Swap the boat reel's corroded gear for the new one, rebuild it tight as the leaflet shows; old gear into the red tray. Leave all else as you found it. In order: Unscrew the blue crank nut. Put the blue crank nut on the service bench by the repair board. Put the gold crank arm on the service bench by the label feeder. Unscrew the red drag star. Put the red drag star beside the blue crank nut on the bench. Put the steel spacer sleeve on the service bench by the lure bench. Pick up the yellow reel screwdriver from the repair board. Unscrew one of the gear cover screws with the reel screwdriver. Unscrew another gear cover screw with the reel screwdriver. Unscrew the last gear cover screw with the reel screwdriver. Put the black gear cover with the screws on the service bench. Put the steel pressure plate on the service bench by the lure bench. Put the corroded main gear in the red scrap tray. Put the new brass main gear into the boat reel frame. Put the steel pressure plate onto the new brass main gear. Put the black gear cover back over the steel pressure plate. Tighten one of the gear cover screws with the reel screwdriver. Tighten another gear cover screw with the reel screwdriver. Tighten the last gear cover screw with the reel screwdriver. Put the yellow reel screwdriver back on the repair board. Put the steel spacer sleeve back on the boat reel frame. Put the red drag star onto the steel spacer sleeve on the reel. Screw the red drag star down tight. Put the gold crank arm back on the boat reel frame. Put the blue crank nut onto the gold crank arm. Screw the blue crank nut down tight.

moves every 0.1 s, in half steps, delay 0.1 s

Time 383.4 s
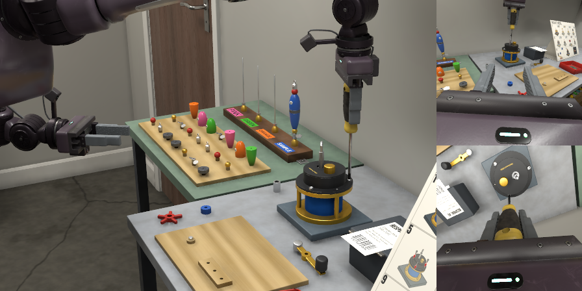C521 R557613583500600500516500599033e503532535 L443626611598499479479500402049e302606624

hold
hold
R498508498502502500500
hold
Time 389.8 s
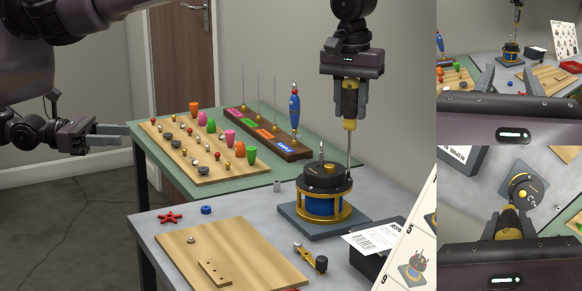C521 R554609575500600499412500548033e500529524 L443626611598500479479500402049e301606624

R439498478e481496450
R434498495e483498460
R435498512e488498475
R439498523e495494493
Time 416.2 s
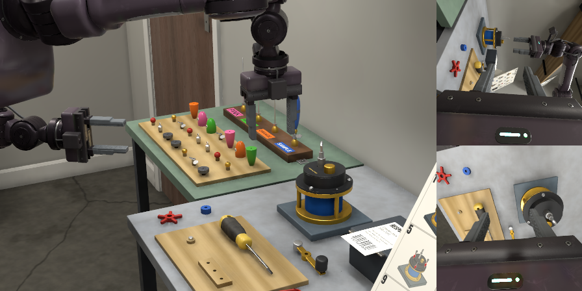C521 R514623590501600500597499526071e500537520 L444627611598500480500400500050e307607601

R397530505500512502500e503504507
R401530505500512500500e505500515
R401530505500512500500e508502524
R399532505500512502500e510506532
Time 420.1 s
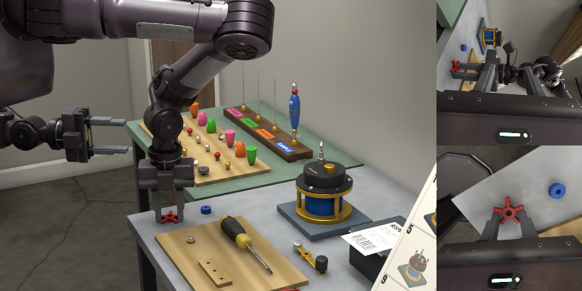C521 R466666589500600500600500500034e504555540 L444627611598500480500400500050e307607601

hold
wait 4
R498496500
R498490500
R498484500
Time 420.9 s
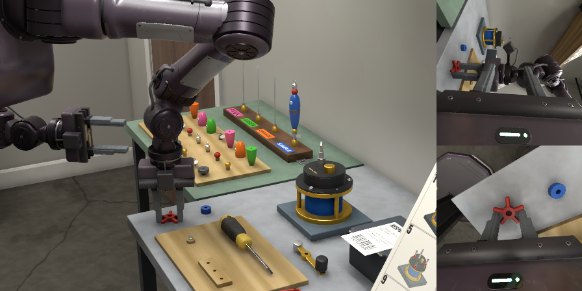C521 R466666589500600500600500500033e504555540 L444627611598500480500400500050e307607601

R498478500
R506460499500498500500
R516444499500494500500
R535436499498488500500
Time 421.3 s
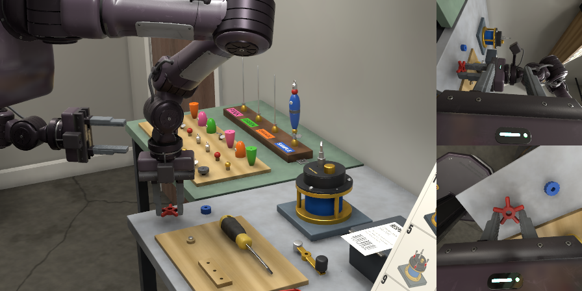C521 R467659589500600501600500501033e504551535 L444627611598500480500400500050e307607601

R553436498498482500500
R570440497500478500500
R578444497500478500500
R582448495498480500500
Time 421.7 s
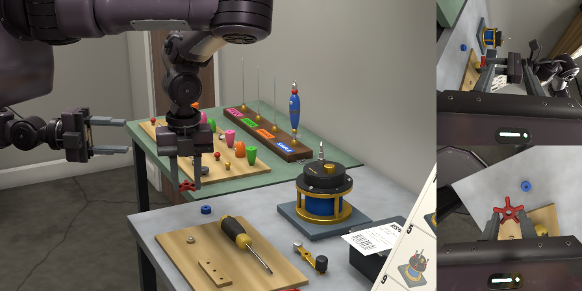C521 R480645588499600501599501515033e502545524 L444627611598500480500400500050e307607601

R582448497500480498500
R582448499500478498500e492478480
R582446497500478500500
R582446497498478500500
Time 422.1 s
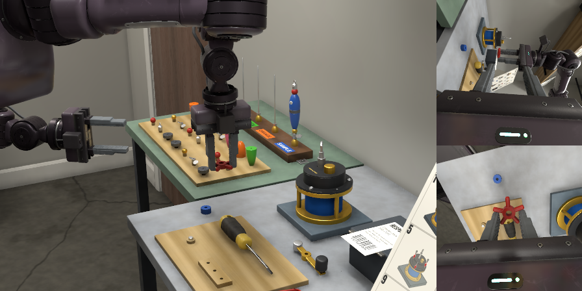C521 R499634588500600500595500531033e500540518 L444627611598500480500400500050e307606601

R582448497498478500500
R582452497500480498500
R584456496500480498500
R586464496500478500500e506480523
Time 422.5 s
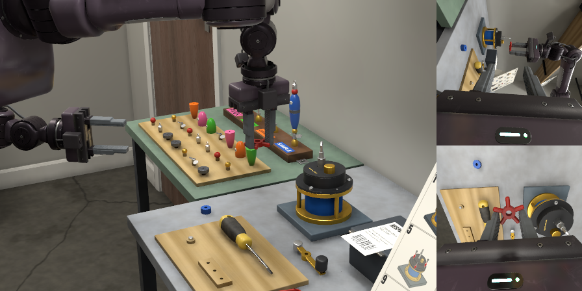C521 R518624587499600500589500545033e500538518 L444627611598500480500400500050e307606601

R590470499500478500500e508472534
R590474497498480498500e507474536
R584478498498480498500
R562482498500486498500
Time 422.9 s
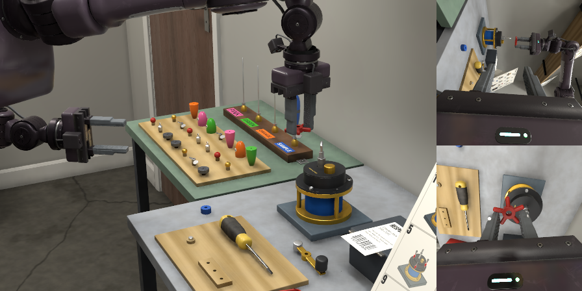C521 R538617586499600500581501559033e501533526 L444627611598500480500400500050e307606601

R537488497500492498500
R515494497500496498500
hold
hold
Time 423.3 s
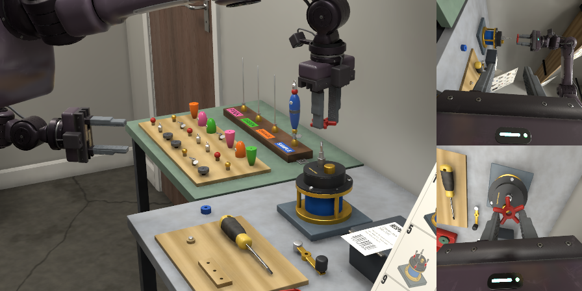C521 R545616586499600500577500564033e502532529 L444627611598500480500400500050e306606601

hold
R498498502
hold
R496500499
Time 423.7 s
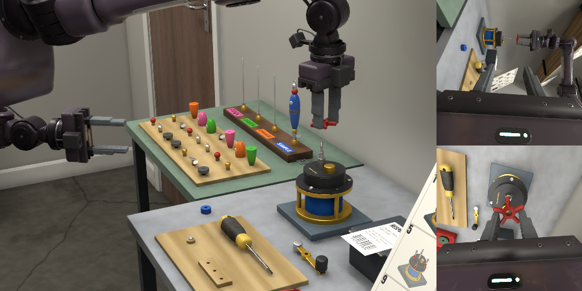C521 R545616586500600500577500564033e502532529 L444627611598500480500400500050e306606601

R496506499
R496516499
R496528499
R496538499
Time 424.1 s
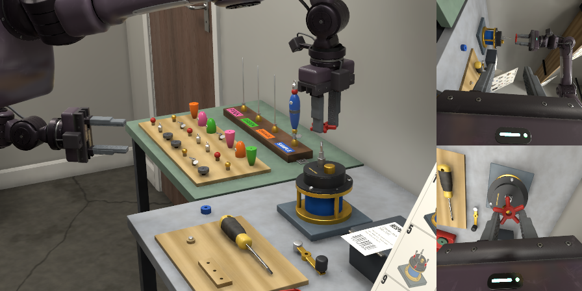C521 R545619586500600500577500564033e502533529 L444627611598500480500400500050e306606601

R498538502
R496534501
R496530499
R496526499
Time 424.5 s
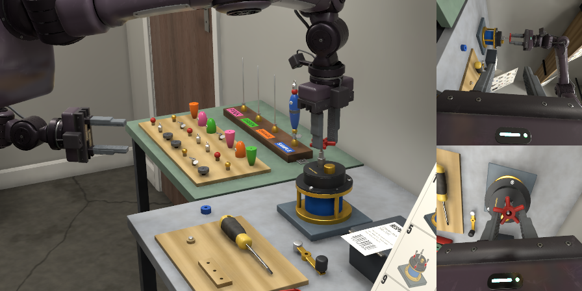C521 R545627586499600500577500564033e503536530 L444627611598500480500400500050e306606601

R496520499
R498514500
R498510500
hold
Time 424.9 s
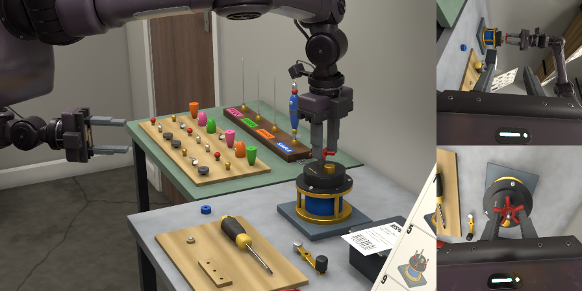C521 R545632586499600500577500564033e503538530 L444627611598500480500400500050e306606601

hold
hold
R496502499500548500500
R492502498500596500500
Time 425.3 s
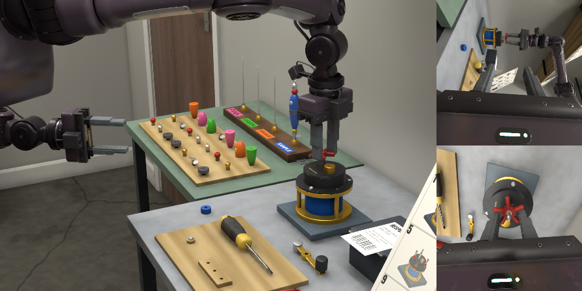C521 R545632586499600500585500552033e503538530 L444627611598500480500400500050e307606601

R490502498500612500500e499508494
R490502500500614500500e499504494
R489502502500616500500
R491502504500616500500
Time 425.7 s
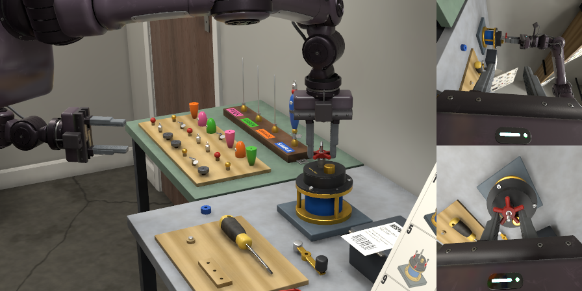C521 R543632586500600500595500470033e503540528 L444627611598500480500400500050e307606601

R491502504500616500500
R493502507500616500500
R494502509500616500500
R494502509500616500500e501502504
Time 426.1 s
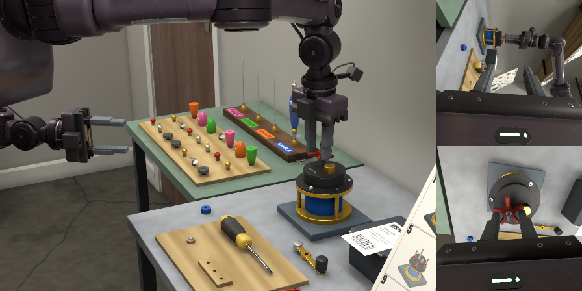C521 R542632586500600500548500412033e503542528 L444627611598500480500400500050e307606601

R496502509500616500500e502492511
R498502510500616500500e502498509
R500502508500616500500e502502509
R502502509500616500500e502496511
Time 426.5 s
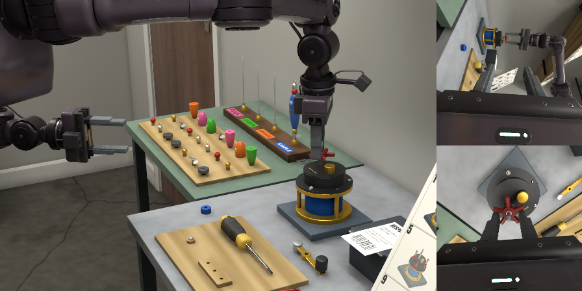C521 R542632588500600500454500411033e503542530 L444627611598500480500400500050e307606601

R503502507500616500500e502498511
R505502507500614500500
R505502505500616500500e502498511
R506502503500616500500
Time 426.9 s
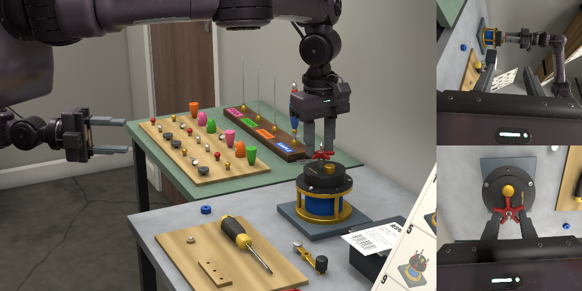C521 R543632589500600500402500478033e504542532 L444627611598500480500400500050e307607601

R506502501500616500500e500496508
R506502499500614500500 Le500500498
R504502499500614500500
R505502497500616500500e501502506
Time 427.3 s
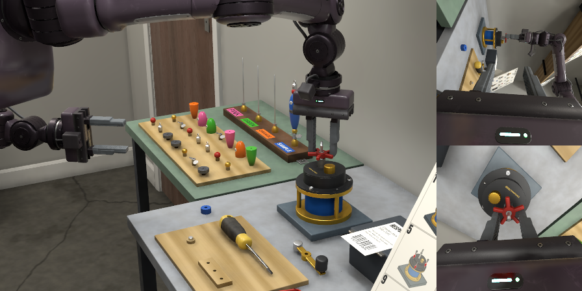C521 R545632589500600500420500560033e504541533 L444627611598500480500400500050e307606601

R503502494500616500500
R501502494500616500500
R499502494500616500500e499508494
R499502494500608500500
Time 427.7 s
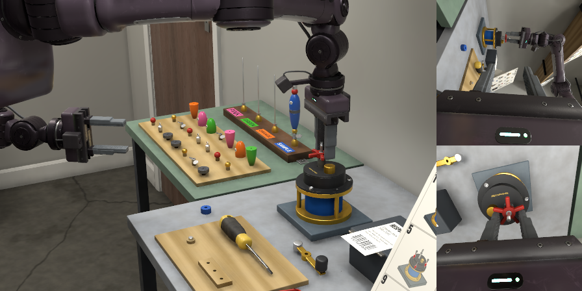C521 R546632588500600500484500599033e504543532 L444627611598500480500400500050e307607601

R498502498500568500500
R498502500
hold
hold
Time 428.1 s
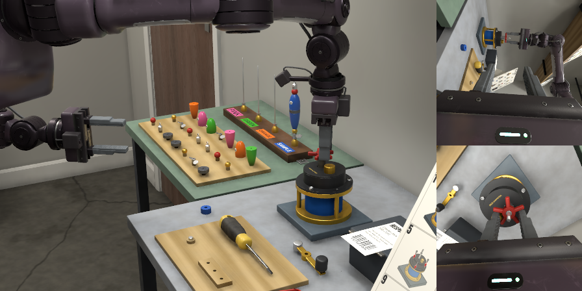C521 R546632587499600500524500597033e504544531 L444627611598500480500400500050e307607601

R498498500
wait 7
R498498500500500500535
hold
hold
hold
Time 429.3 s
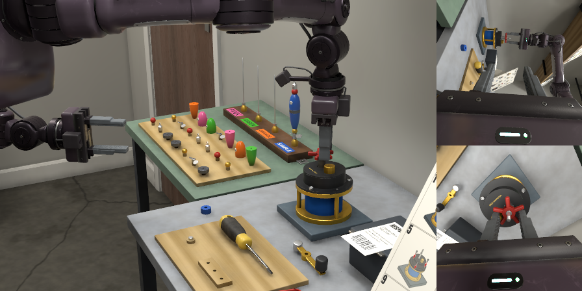C521 R546632587499600500524500597033e504544531 L444627611598500480500400500050e307607601

hold
hold
hold
hold
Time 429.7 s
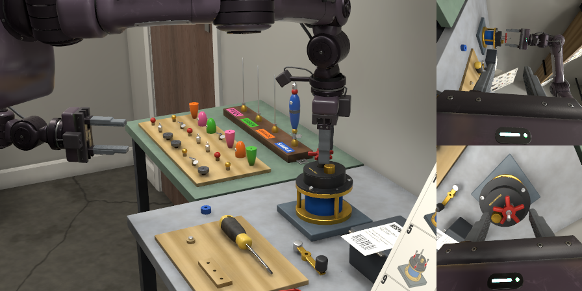C521 R546632587499600500524500597068e504544531 L444627611598500480500400500050e306607601

R494498501500490500500
R489500502500448500500
R485502503500406500500
R487500504500388498500
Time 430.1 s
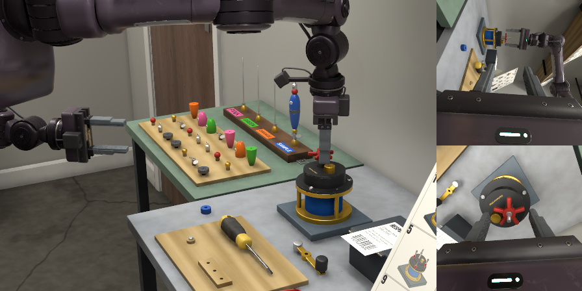C521 R545633587499600500497500600068e503543530 L444627611598500480500400500050e306607601

R494498501500386498500e500488502
R498498500500386500500
R498496500500386500500
R498496500500386500500e500488508
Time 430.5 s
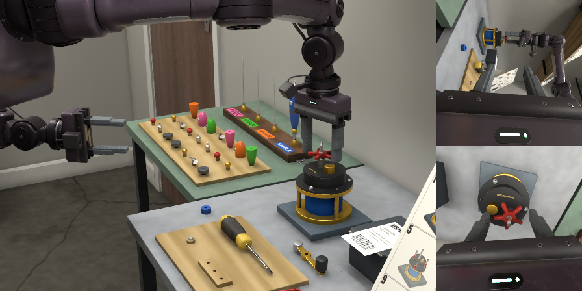C521 R544633588500600500429500571068e503542530 L444627611598500480500400500050e306607601

R496498499498386500500
R496498499500386500500
R498498500500386500500
R498496500500386498500e499486504
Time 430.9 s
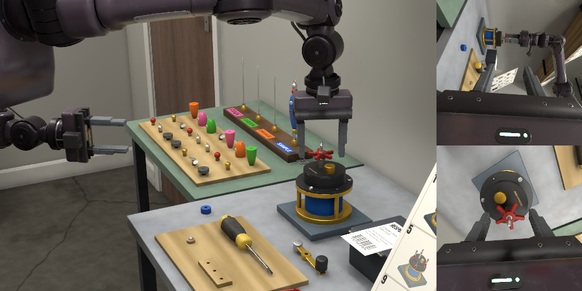C521 R544633588500600500400500492068e503539531 L444627611598500480500400500050e306607601

R496496499500386498500
R496496501500386500500
R498498500500386500500
R498498500500386500500
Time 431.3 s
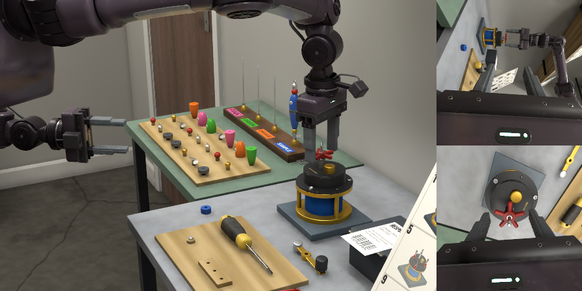C521 R544632588500600500451500413068e503536531 L444627611598500480500400500050e306607601

R496498499500386500500
R498496500500386500500e501504504
R498496500500384500500
R496498499500386500500
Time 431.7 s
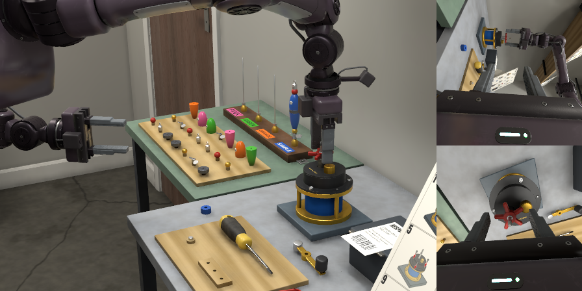C521 R544632588500600500525500403068e503536532 L444627611598500480500400500050e306607601

R496498501500386498500e500500500
R496498499500386500500
R496498497500386500500e501502504
R500496500502386500500
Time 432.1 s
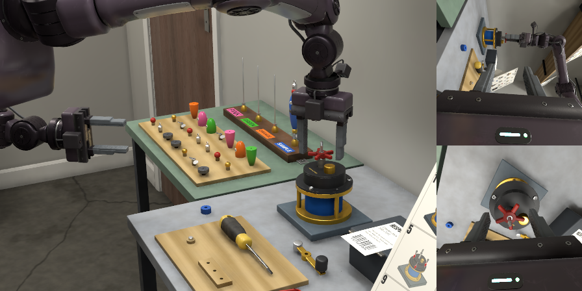C521 R544632588500600500594500467068e503536532 L444627611598500480500400500050e306607601

R496498499500386500500e501502504
R491496506500386500500
R488498510500396500460
R492496509500438500460
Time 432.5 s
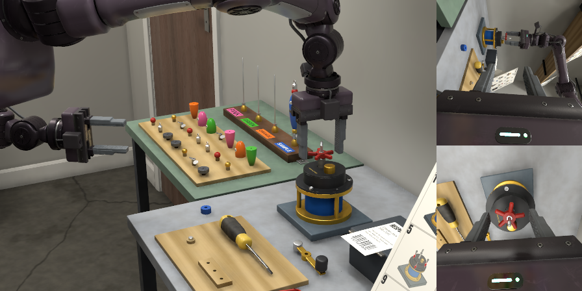C521 R543632588499600500587500550068e503535533 L444627611598500480500400500050e306607601

R493498503500480500460
R496498501500498500460
R498498500500502500460
R498498500500500500463
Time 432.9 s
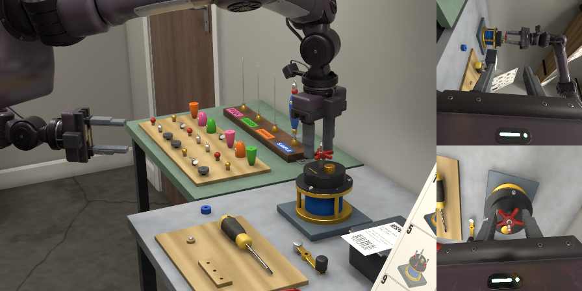C521 R542632589499600500577501564034e503535533 L444627611598500480500400500050e307607601

R498498502500512498500
R502498502500554498500
R503498505500594500500
R506498503500610500500
